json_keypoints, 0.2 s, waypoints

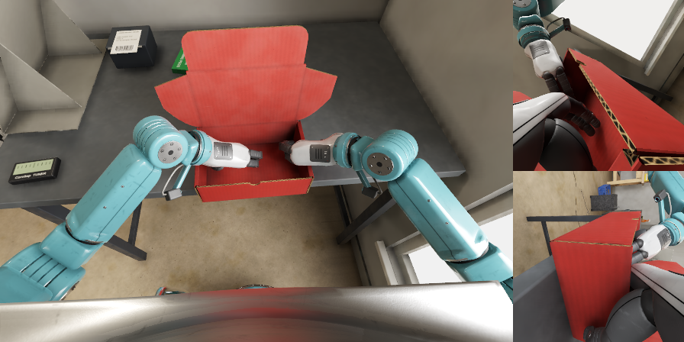R 468 -120 888, 72 3 -69, -5 100 0, 16, tips 12 32 123, 22 62 124, 4 64 124. L 439 36 866, 39 -1 -92, -4 100 -3, 72, tips 12 -3 124, 19 -93 124, 4 -88 125. Base. Camera 126 -3 1368, 50 -2 -86, -4 -100 0
{"right": {"points": [381.1, -124.2, 971.6, 468.4, -138.2, 888.5, 466.7, -102.4, 888.4], "thumb": [11.8, 31.8, 123.0], "index": [21.7, 61.8, 124.3], "middle": [3.7, 63.5, 124.1]}, "left": {"points": [393.0, 37.0, 977.0, 437.6, 81.8, 865.1, 441.1, -10.4, 867.6], "thumb": [11.7, -3.3, 123.6], "index": [19.1, -92.9, 124.3], "middle": [4.0, -88.4, 125.2]}, "base": [0.0, 0.0, 0.000]}

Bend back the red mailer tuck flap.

{"right": {"points": [371.3, -127.3, 1004.8, 459.7, -146.0, 922.6, 457.7, -100.0, 922.8], "thumb": [14.3, 25.2, 124.0], "index": [21.7, 68.4, 125.2], "middle": [3.7, 68.1, 125.1]}, "left": {"points": [394.9, 38.7, 966.6, 438.4, 82.8, 854.7, 441.7, -5.5, 856.1], "thumb": [15.1, -6.1, 124.4], "index": [21.1, -88.8, 125.5], "middle": [4.0, -88.7, 125.2]}}
